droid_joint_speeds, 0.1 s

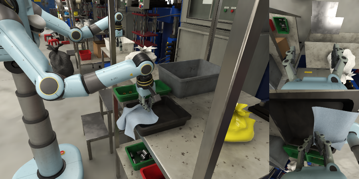R joints 26 34 78 42 -93 -98, 535 -445 71, 23 16 -96, -97 -4 -24, 3. L joints 53 0 62 0 -115 0, 615 241 166, 0 0 -100, 0 100 0, 104. Torso joints 551. Camera 226 -1023 497, 34 82 -46, 93 -38 1

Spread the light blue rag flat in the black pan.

[0.02, -0.01, -0.03, -0.01, 0.00, -0.01, 1.00, 0.01, 0.00, -0.02, 0.00, 0.01, 0.00, 0.00, 0.000]
